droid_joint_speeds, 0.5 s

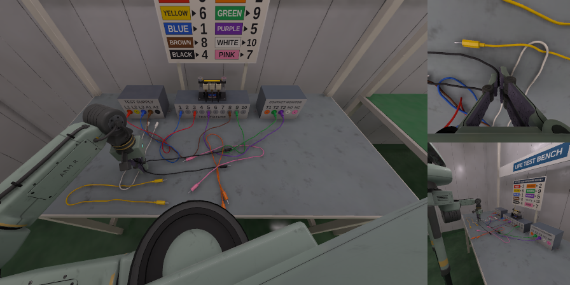R joints -88 91 81 128 -96 -96 -36, 569 154 31, 0 0 -100, 8 100 0, 2. Torso joints 604. Base. Head -18 52. Camera 227 -23 526, 59 -19 -79, -31 -95 0

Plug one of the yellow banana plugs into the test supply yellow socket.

[0.06, 0.11, -0.23, -0.01, -0.20, -0.09, -0.09, 1.00, 0.000, 0.000, 0.000, 0.000, 0.00, 0.00]
